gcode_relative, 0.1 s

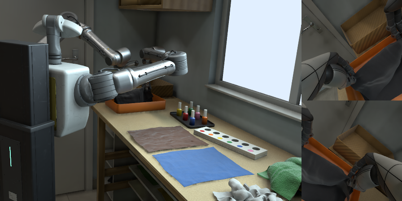R 721 -70 103, -7 -11 -99, 52 85 -13, 0, tips 19 51 133, 24 65 134, 6 58 139, -12 55 132. L 557 21 95, -7 -11 -99, -52 -84 13, 1, tips 20 -56 132, 25 -71 135, 7 -77 134, -11 -71 131. Base. Camera -910 -1016 517, 84 47 -25, 50 -86 5

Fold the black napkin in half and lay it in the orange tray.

T1 G91 G1 X3.7 Y5.0 Z-3.0 A-0.4 B0.3 C-0.2 S0.0
T2 G91 G1 X3.3 Y4.5 Z-2.4 A-0.2 B0.1 C0.0 S0.0
